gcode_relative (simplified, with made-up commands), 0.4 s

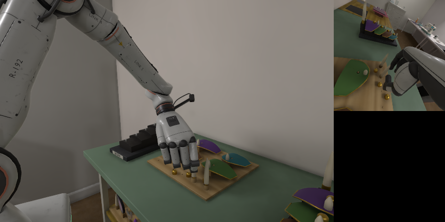R 538 98 58, 17 -9 -98, -23 -97 5, 10, tips 24 44 154, 25 90 156, 9 62 106, -14 57 94, -31 56 85. Camera 227 -386 379, 42 88 -22, 90 -44 -1

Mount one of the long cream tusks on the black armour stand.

G91 G1 X14.3 Y-2.9 Z-7.1 A0.0 B0.0 C0.0 S9.8
